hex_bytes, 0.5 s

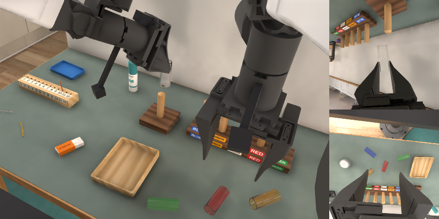R 115 344 299, -2 100 0, -89 -2 45, 75. L 16 376 598, 75 49 45, -55 8 83, 25. Camera 546, 3 64 77, 100 -5 0

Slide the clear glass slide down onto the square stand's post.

8008008008008008000007FF87F7DA7B071B8F0B4D
